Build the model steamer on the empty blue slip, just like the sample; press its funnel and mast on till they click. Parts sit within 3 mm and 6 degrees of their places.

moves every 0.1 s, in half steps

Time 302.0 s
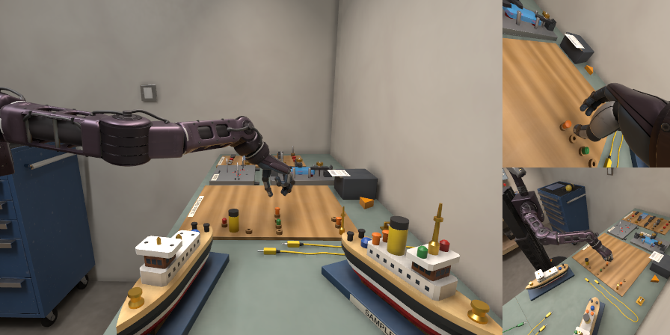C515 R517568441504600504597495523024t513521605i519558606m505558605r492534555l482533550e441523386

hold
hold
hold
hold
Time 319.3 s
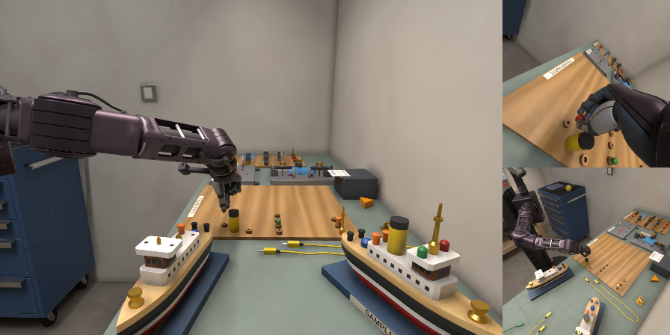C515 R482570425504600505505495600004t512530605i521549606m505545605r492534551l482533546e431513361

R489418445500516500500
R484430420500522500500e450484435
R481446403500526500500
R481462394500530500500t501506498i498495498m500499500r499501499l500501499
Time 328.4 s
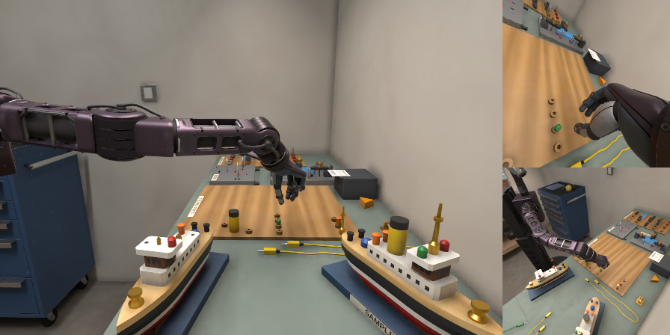C515 R521567423501600506573495568019t513524605i520556606m505555605r492534555l482533549e441519384

R499512502
hold
hold
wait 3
R494498498
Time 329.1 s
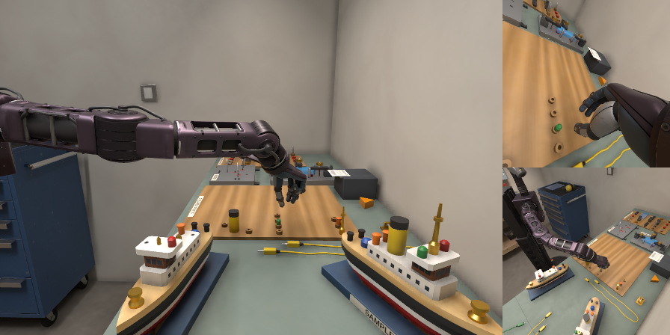C515 R521568423502600506573494568019t513524605i520556606m505555605r492534555l482533549e441520385

hold
R494498498
hold
hold
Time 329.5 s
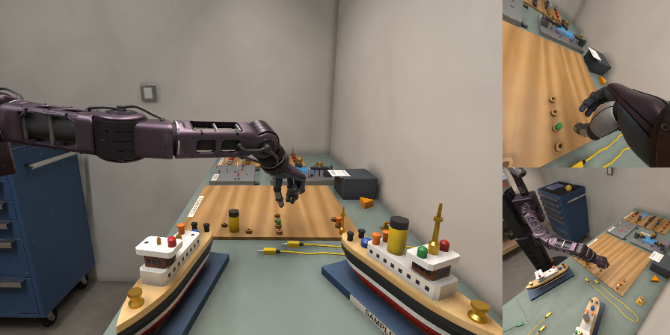C515 R521568423502600506573494568019t513524605i520556606m505555605r492534555l482533549e440520384

hold
B504494500
B512484500
B521472500
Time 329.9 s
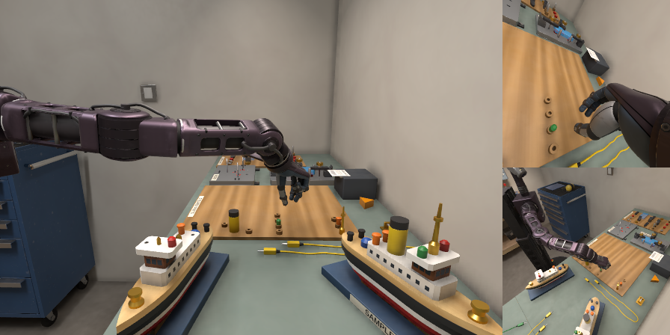C515 R525567422502600506573494568019t513524605i520556606m505555605r492534555l482533549e444520384

B528462499
B532456499
B531458499
B528463499
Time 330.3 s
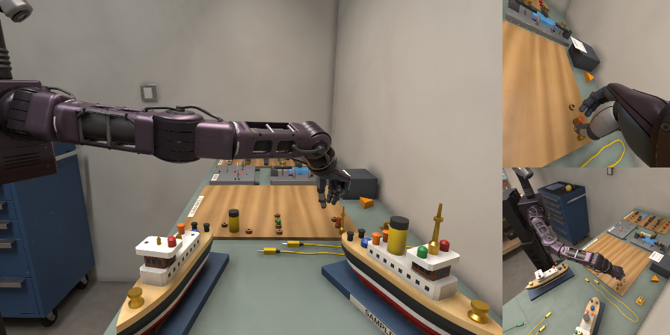C515 R549569422501600506574495568019t513524605i520556606m505555605r492534555l482533549e466520383

B520473500
B510486500
hold
hold
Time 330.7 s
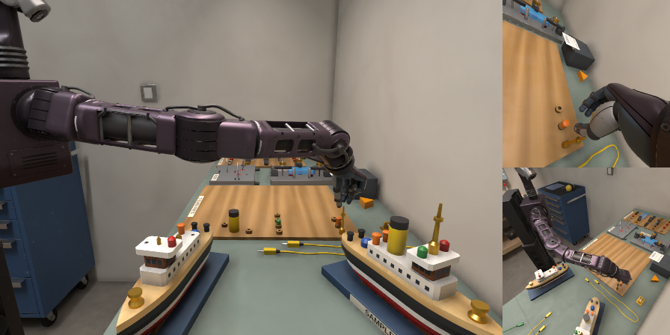C515 R555568422502600506573494568019t513524605i520556606m505555605r492534555l482533549e475520382

hold
hold
hold
hold
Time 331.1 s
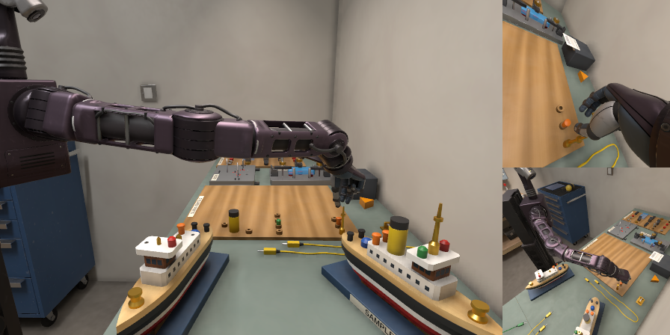C515 R555568422502600506574494568019t513524605i520556606m505555605r492534555l482533549e475520383

hold
hold
hold
R498502501
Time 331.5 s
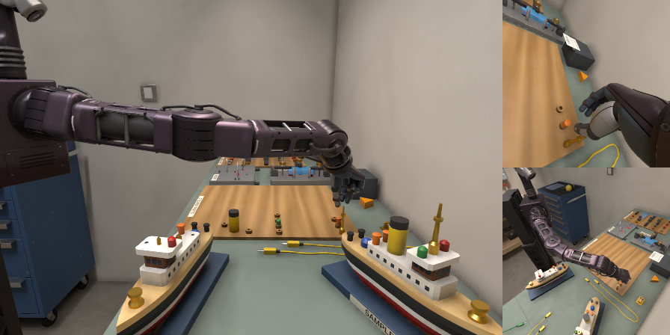C515 R555568422502600506574494568019t513524605i520556606m505555605r492534555l482533549e475520383

R497514503
R498528508
R497534510
R498532508
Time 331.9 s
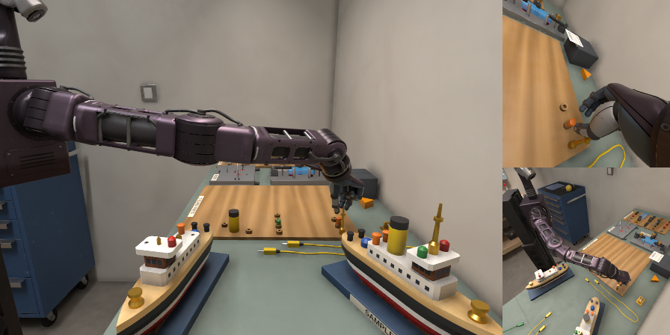C515 R555574423502600506573494568019t513524605i520556606m505555605r492534555l482533549e475522385

R498520506
R498508501500500500500
hold
R496496501
hold
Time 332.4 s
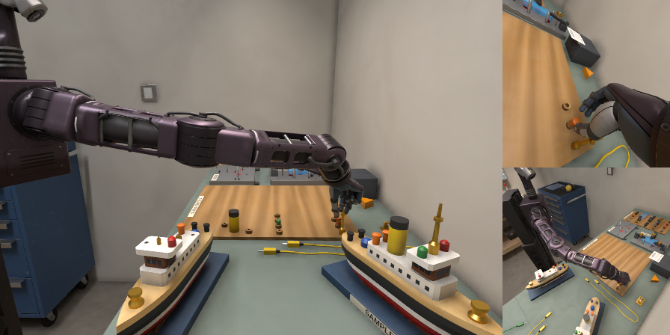C515 R555576423502600506573495568019t513524605i520556606m505555605r492534555l482533549e475524386

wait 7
Rt500497500i500502500m500502500
hold
Rt500498500
hold
R496506499
R496518499
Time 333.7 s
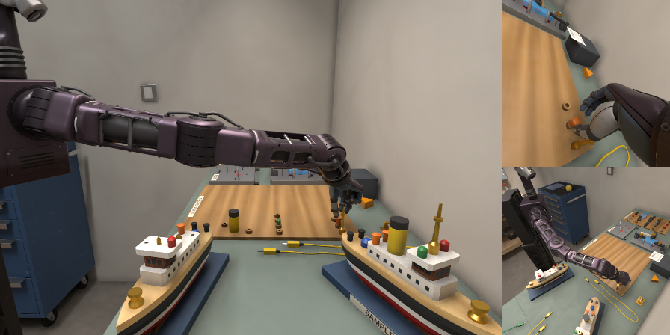C515 R555576423502600506573494568024t513521605i520557606m506557605r492534555l482533549e475524386

R496526499
R496528499
R496520501
hold
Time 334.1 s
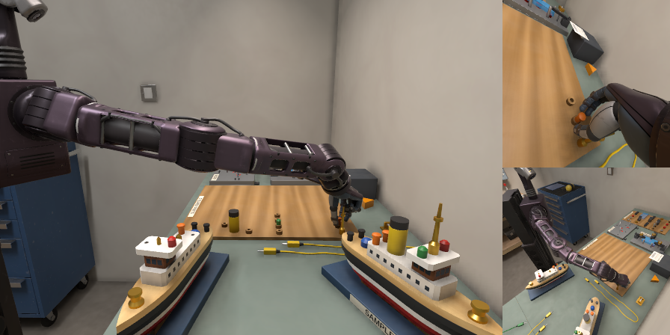C515 R555581423501600506573495568024t513521605i520557606m506557605r492534555l482533549e475526388

hold
hold
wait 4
R498498501t500506500i500494500m500495500
hold
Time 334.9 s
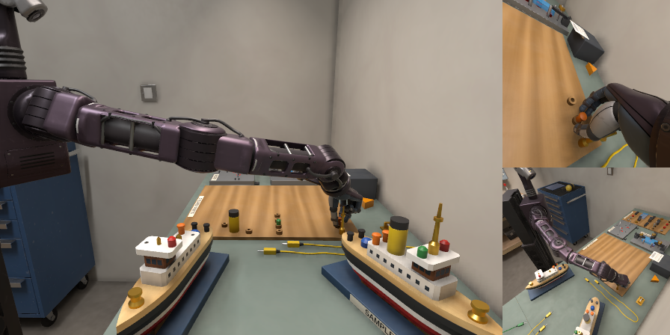C515 R555582423502600506573495568019t513524605i520555606m506555605r492534555l482533549e475526389

Rt500506500i500493500m500495500
Rt500505500i499493500m500495500
Rt500505500i500493500m500495500
Rt500505500i500493499m500495500
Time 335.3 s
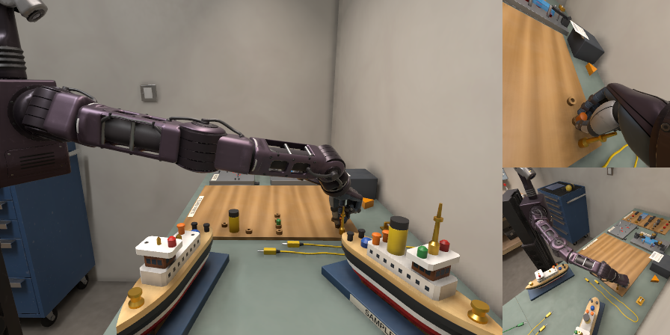C515 R555582423502600506573494568007t513529605i521548606m506549605r492534555l482533549e475527389

Rt500500499i500498499m500495500
Rt500500499m500495500
Rm500495500
Rt501508499i499495499m500499499
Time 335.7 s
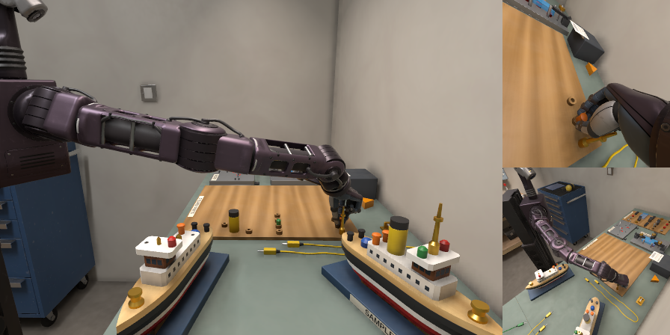C515 R555582423502600506573495568005t512528605i520547606m506544606r492534555l482533549e475527389

Rt501510498i499494499r500500498l501500498
Rt501509498i499495499
R496490501t501507498r500500497
R496476501t501506498m499499499l500500498
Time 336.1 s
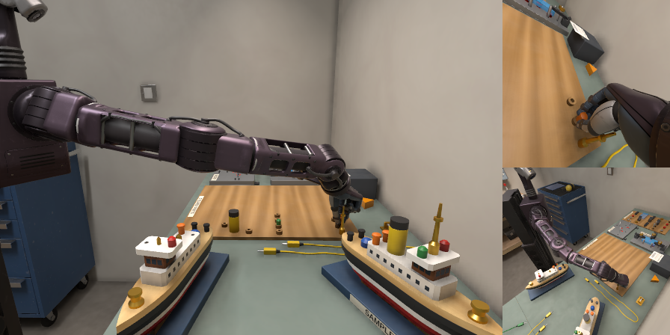C515 R555581423502600506573495568003t512530605i521547606m506545605r492534553l482533548e475526389

R496460499i498494498r500500498
R494450498
R486436490500496500500
R476422476500492500500
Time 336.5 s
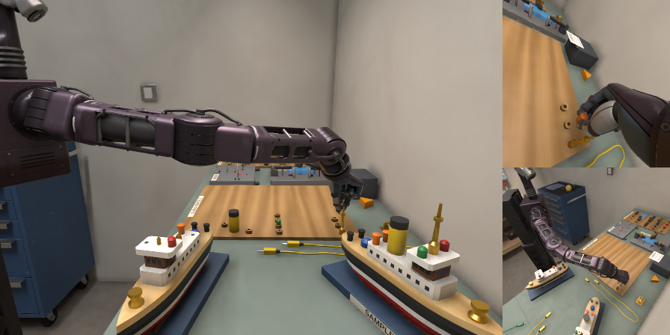C515 R554570422502600506572495569003t511530604i520547606m505545604r492533551l482533546e475522384

R462420460500490500500t502506499r500501499l500501499
R447434445500486500500
R438452434500482500500t502507498
R435468431501480502500t502508498i499493498r499501499
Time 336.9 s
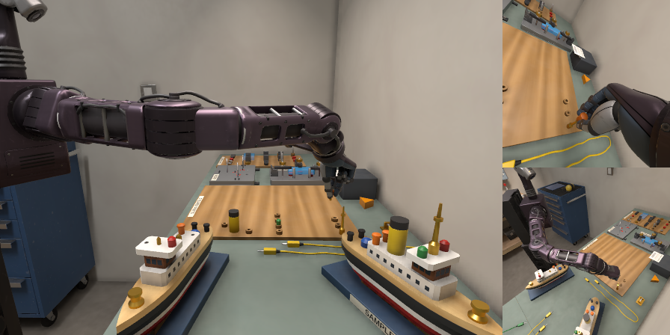C515 R544558410501600506565494576003t511530605i520547606m505545604r492534551l482534545e469515367

R435476429501480502500i498493497r499501498l500501499
R435480429500480500500
R434480428500480500500e452472436
R434480428499480502500t503508498m500499500
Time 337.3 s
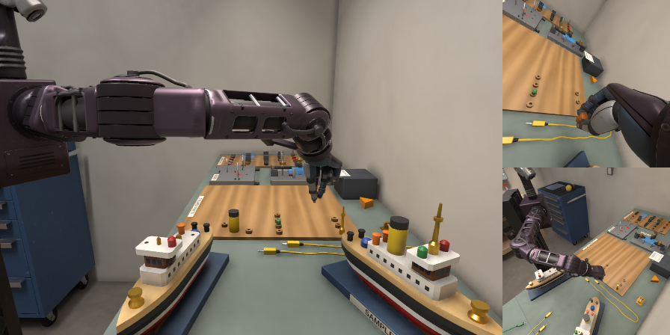C515 R531554396501600506554494584003t511530605i520547606m505545604r491535549l482535544e459507352

R435480429501480502500
R437482429500482500500
R437482429500482500500
R435480429499480502500
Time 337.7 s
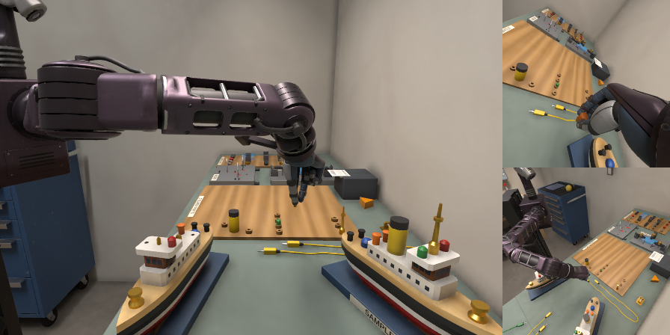C515 R519550382500600506543494590003t511531605i520547606m505545605r491535549l482535544e448504342

R437480431501480502500
R439480432502480501500
R447484440500484500500
R459486455499488502500
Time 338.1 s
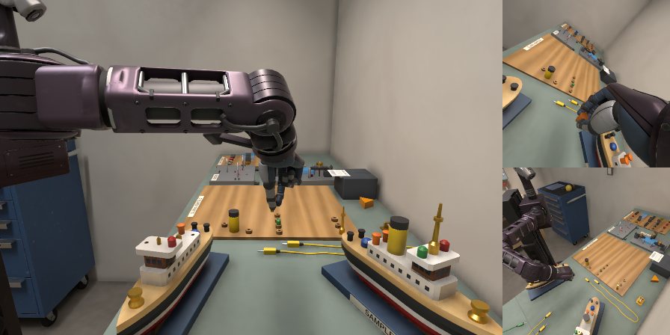C515 R507547368499600507532494595003t511531605i520547606m505544605r491535549l482535544e438502336

R474492474499492502500t502507498
R488496490t502506498i499494498m501500500
Rr500500501
Rl501499501
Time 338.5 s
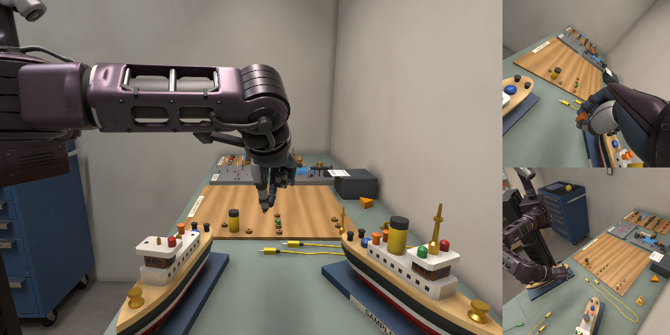C515 R505546366498600507530494595003t511530605i521547606m505545605r491535549l482535544e436502334

hold
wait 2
R501500504
R503502505
hold
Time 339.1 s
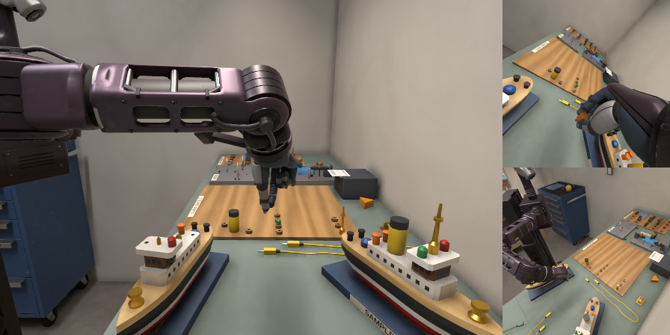C515 R506546366498600507530494595003t511530605i521547606m506545605r491535550l482534545e436502335

hold
hold
B499501500
B495508500
B487520500
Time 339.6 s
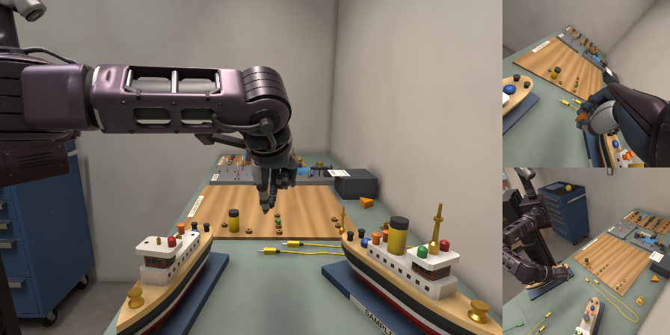C515 R505547366498600507530494595003t511530605i521547606m506545605r491535550l482534545e435502335

B479532499
B473541499
B471544499
B473541499
